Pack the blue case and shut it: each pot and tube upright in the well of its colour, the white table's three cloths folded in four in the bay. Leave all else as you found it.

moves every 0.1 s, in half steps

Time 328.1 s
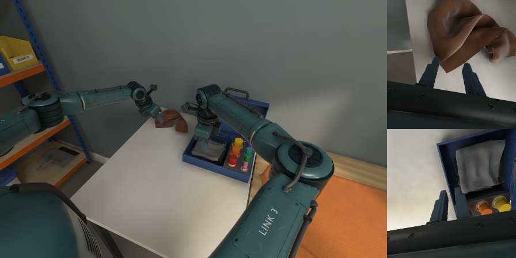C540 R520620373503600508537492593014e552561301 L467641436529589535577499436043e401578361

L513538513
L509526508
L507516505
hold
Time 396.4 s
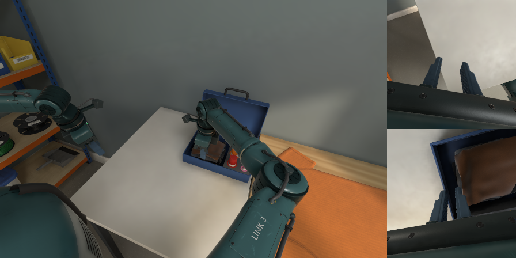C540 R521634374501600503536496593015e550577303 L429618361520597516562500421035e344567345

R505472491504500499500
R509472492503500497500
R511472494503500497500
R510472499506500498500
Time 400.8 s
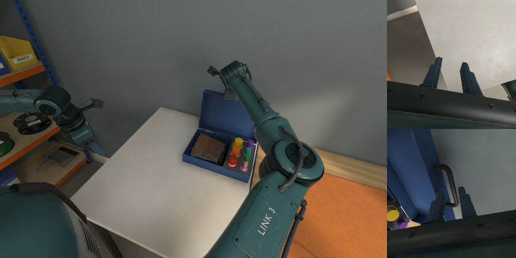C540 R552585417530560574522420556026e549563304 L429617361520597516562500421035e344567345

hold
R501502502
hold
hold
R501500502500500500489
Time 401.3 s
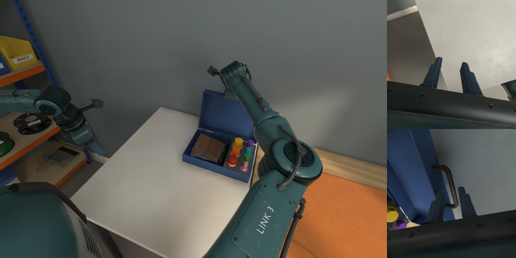C540 R552585418530560574522420556026e549562304 L429618361520597516562500421035e344567345

R501502504
R502504509
R505506512
R506508516
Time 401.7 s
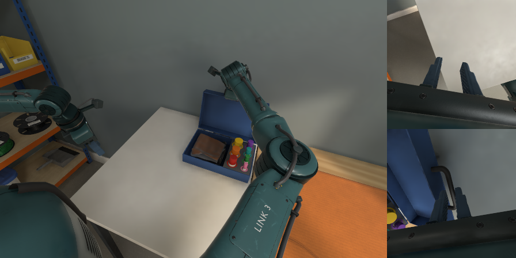C540 R552586419530560574522420556015e547563306 L429618361520597516562500421035e344566345

R507512518
R506514516
R506512516
R506510513
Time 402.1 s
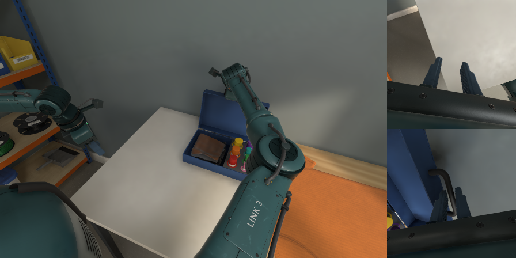C540 R554589423530560574522420556015e544564308 L429618361520597516562500421035e344566345

R505510512
R505506509
R502504506
hold
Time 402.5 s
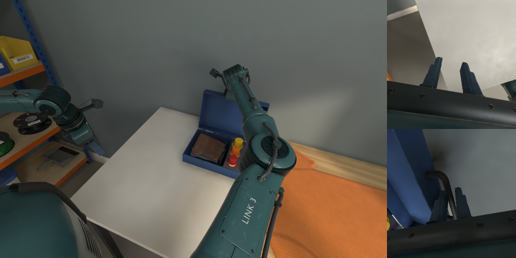C540 R555590425530560574522420556015e541565310 L429618361520597516562500421035e344566345

hold
R500500500
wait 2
R499500496501498502500
R496500493
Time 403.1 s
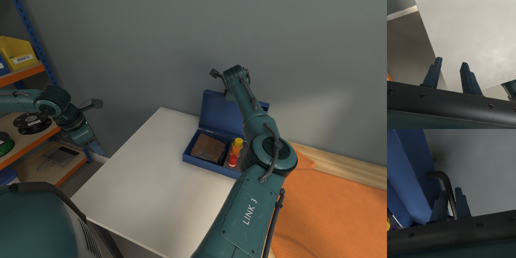C540 R554590425529560575522420556015e542565310 L429618361520597516562500421035e344566345

R497500490
R495500488
R497500487
R495500488
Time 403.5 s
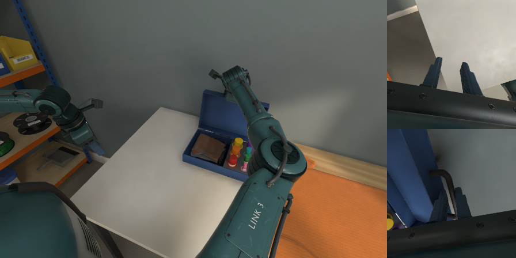C540 R553590422529560575522420555015e545565308 L429618361520597516562500421035e344566345

R497500490
R497502490
R497502490
R495502488
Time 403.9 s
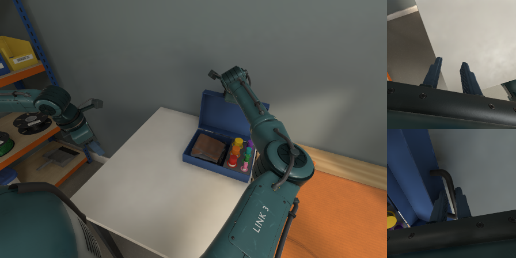C540 R552589420529560575522420555016e547565306 L429618361520597516562500421035e344566345

R497502487
R497502490
R497502490
R498504488
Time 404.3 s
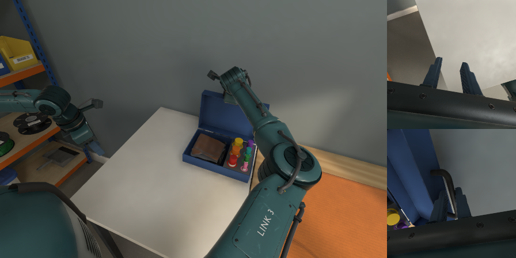C540 R552589418529560575522420555016e550565304 L429618361520597516562500421035e344567345

R498504488
R498504488
R498504488
R498504488
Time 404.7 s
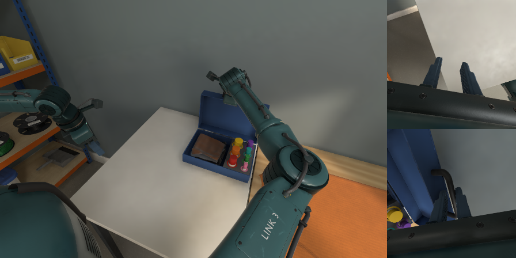C540 R551588415529560575522420555016e552565302 L429618361520597516562500421035e344567345

R498504488
R498504488
R498504488
R498504488
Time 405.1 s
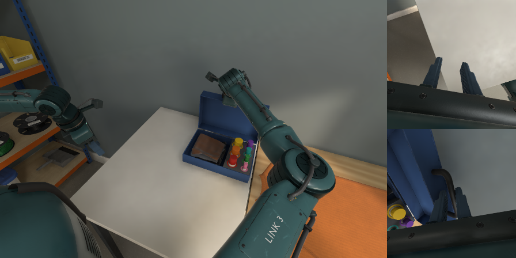C540 R550588413528560575522420555016e553565301 L429618361520597516562500421035e344567345

R498506488
R498506488e508496491
R498506488e506494495
R499506490
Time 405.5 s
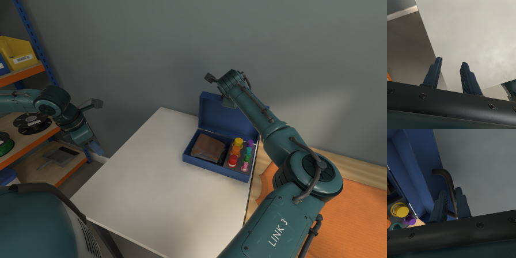C540 R549588411528560575522420555016e555564299 L429618361520597516562500421035e344567345

R499506490
R498506488
R497506490
R497506490
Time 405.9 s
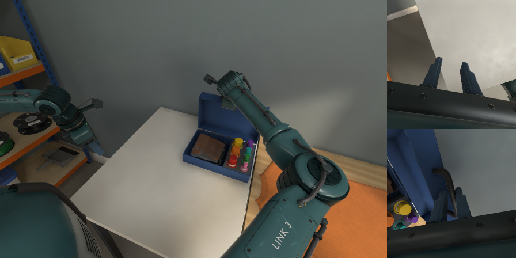C540 R548588408529560575522420555016e557564297 L429618361520597516562500421035e344567345

R497506490
R497506490
R497506490
R497506490
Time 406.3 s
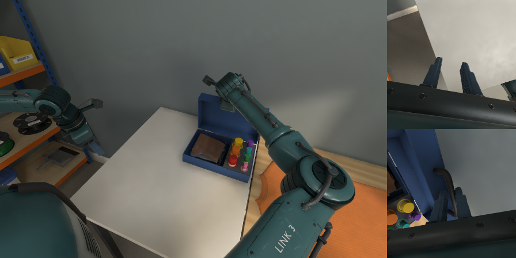C540 R547588406529560575522420555015e558564296 L429618361520597516562500421035e344567345

R497506490
R497504490
R499504493
R500502497
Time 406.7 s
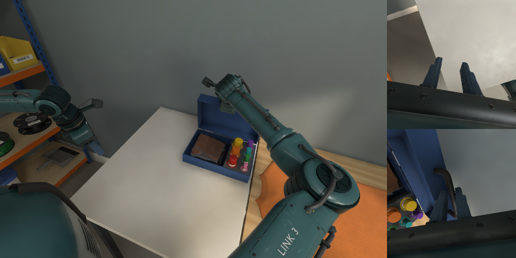C540 R546589404529560575522420556015e559565295 L429618361520597516562500421035e344567345

hold
hold
R497502497
R496502493
R494504484
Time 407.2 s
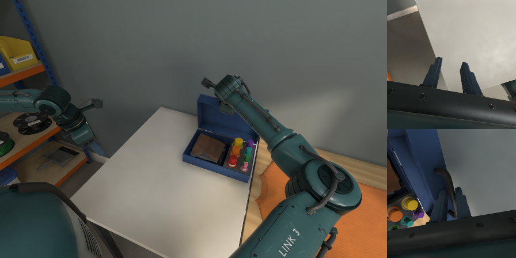C540 R546589403529560575522420556015e559565294 L429618361520597516562500421035e344567345

R491506476499502498500
R488510471
R486512467
R486514465
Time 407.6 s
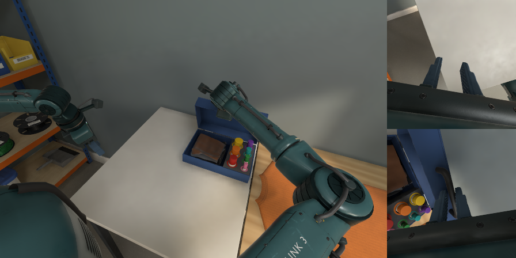C540 R543591396530560574522420556015e562565291 L429618361520597516562500421035e344567345

R485516466
R486516467e513502481
R487518469e512500483
R489518468
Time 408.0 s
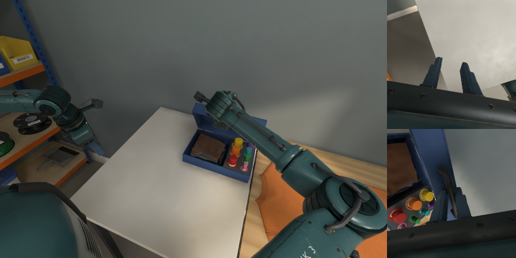C540 R540595389530560574522420556015e565566287 L429618361520597516562500421035e344567345

R489518468
R487520469
R487522469
R488522471
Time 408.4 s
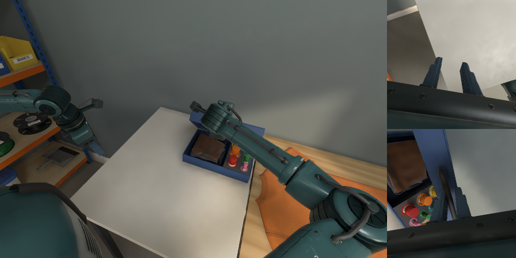C540 R538599382530560574522420556015e567568283 L429618361520597516562500421035e344567345

R490524472
R488526473
R490526472
R488528473
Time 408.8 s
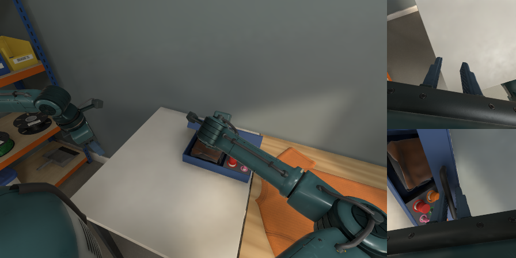C540 R535604376530560574522420556015e569571280 L429618361520597516562500421035e344567345

R490530475
R491530476502500499500
R492530478
R492530478
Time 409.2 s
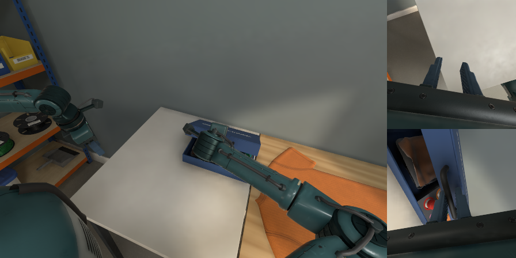C540 R533611371530560574522420556015e570574278 L429618361520597516562500421035e344567345

R493532480
R492534481e504510492
R493536482e500506497
R494534484e501514494
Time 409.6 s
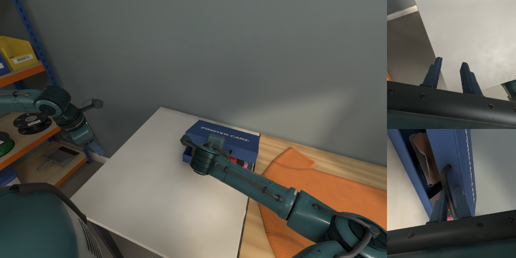C540 R532618367530560574522420556015e570577277 L429618361520597516562500421035e344567345

R496534485e501516494
R494532487e501518494
R494528489e499514498
R496520493
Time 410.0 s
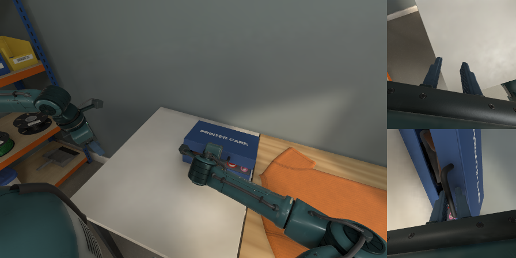C540 R531625364530560574522420556015e570580276 L429618361520597516562500421035e344567345

R499512496
hold
R499502498
hold
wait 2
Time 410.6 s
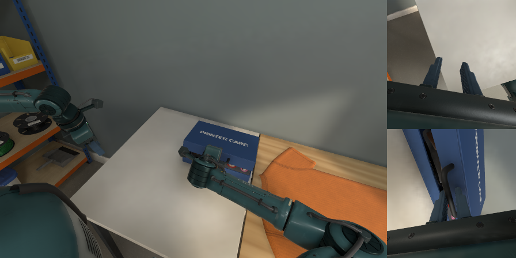C540 R530626364530560574522420556015e570581275 L429618361520597516562500421035e344567345

R500504500
R499508498
R499510498
R499510498
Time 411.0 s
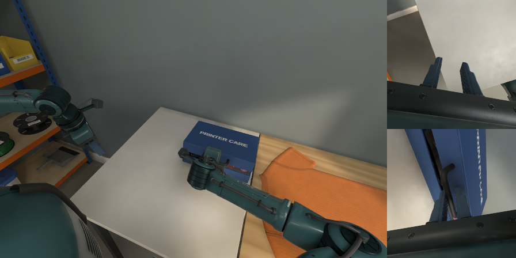C540 R530628363530560574522420556015e570582275 L429618361520597516562500421035e344567345

R499510498
R497510497
R497510497498500501500
R499510498
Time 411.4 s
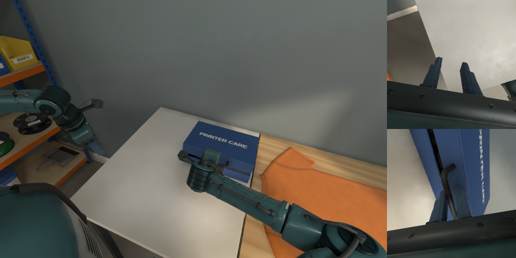C540 R530630363530561574522420556015e570583275 L429618361520597516562500421035e344567345

R500510497
R500510497
R499510498
R499510498
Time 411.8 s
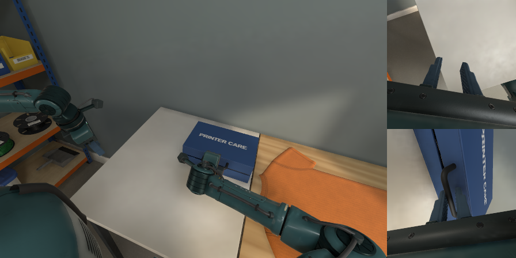C540 R530632362530561574522420556015e570584275 L429618361520597516562500421035e344567345

R499510498
R499510498
R499510498
R499510498
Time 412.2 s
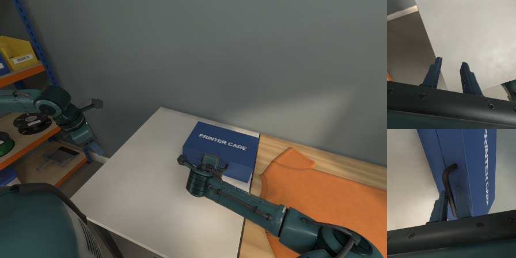C540 R529634362530561574522420556015e569585275 L429618361520597516562500421035e344567345

R500510497
R500512497
R500512497
R500500500500500500500
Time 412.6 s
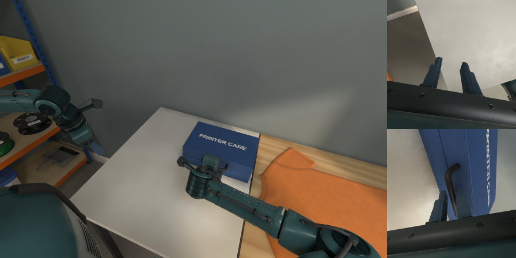C540 R529635362530560575522420556016e569586275 L429618361520597516562500421035e344567345

hold
hold
hold
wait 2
R499492493498500501506
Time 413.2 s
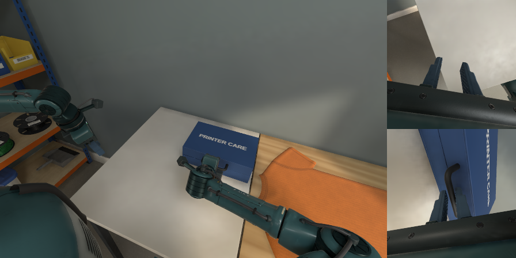C540 R529635362529560574522420556017e569586275 L429618361520597516562500421035e344567345

R497484487
R496482485
R493484485
R493484485
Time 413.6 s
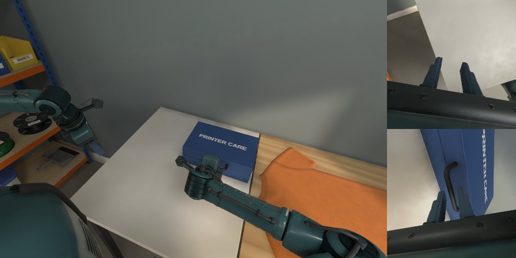C540 R528632359529561574522421556021e570584274 L429618361520597516562500421035e344567345

R494486484
R497492490
hold
R500500500
hold
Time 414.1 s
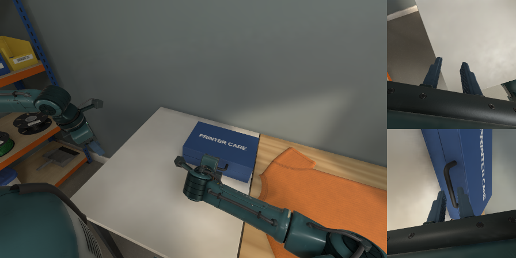C540 R528630357529561574522421556021e571584273 L429618361520597516562500421035e344567345

R499500498500500500540 L500500500500500500540
R497498497498500501540 L500500500500500500540
R496496493494500502540 L500500500500500500540
R496490485488500505540 L500498500500500500540
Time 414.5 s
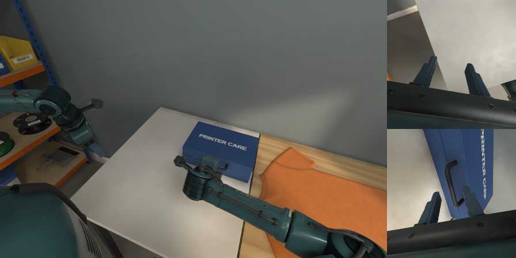C540 R527629356528563572523423559045e571583273 L429618361520597516562500421058e344567345

R493484480482500507540 L500496500500500500536
R490478475478500508540 L499496498
R488476471474500509500 L499496498
R487476469472500510500
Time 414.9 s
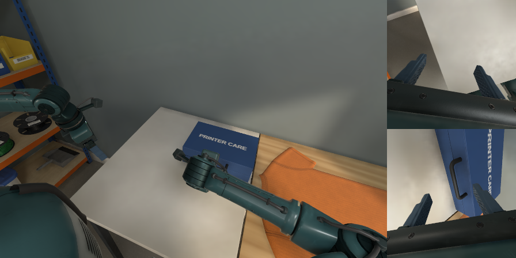C540 R525624350524576560528435571081e572578273 L429617361520597516562500421090e344567345

R486476467472500510500 L500496500
R486476467472500510500
R487476469475500510500 L499496498
R488478471476500509500e499474506
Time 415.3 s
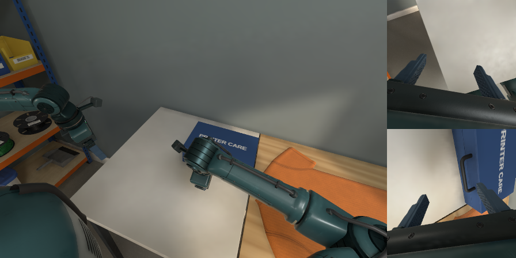C540 R522620344518587546532450581090e572573274 L429616361520597516562500421090e344566345

R491480474478500508500 L500496500
R493486482484500506500
R497492490491500505500
R498496494
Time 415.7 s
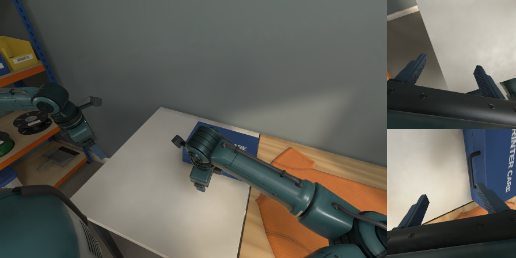C540 R521616339514593535534462586090e572570274 L429616361520597516562500421090e344567345

R499498498
hold
hold
hold
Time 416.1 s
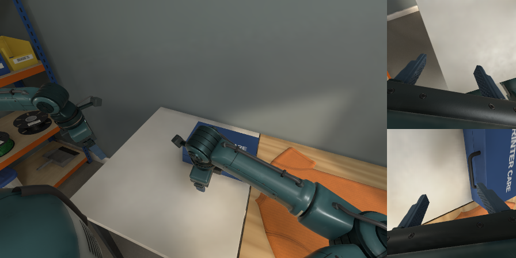C540 R520616339514593535534462586090e572570274 L429616361520597516562500421090e344567345

hold
hold
hold
hold
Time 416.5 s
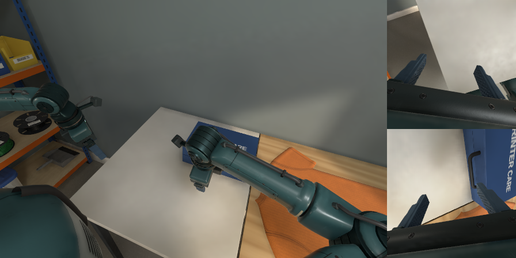C540 R520616339514593535534462586090e572570274 L429616361520597516562500421090e344567345

done
